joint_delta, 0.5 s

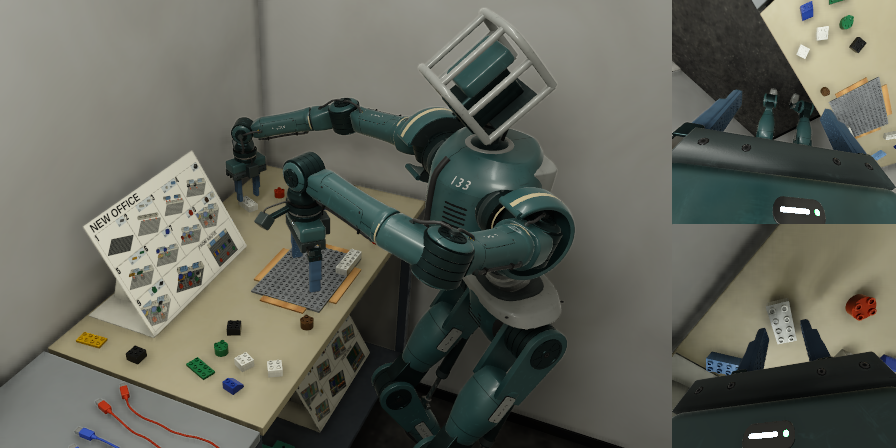R joints 74 70 -88 46 -86 77 -133, 427 -654 44, -1 -1 -100, -94 -33 1, 46. L joints 111 29 -91 90 -72 99 -118, 468 111 297, 0 0 -100, 0 -100 0, 110. Torso joints 378. Base. Camera 780 1214 1103, -27 -81 -52, -95 32 1

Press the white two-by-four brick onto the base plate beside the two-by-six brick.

R468476501461516473486500
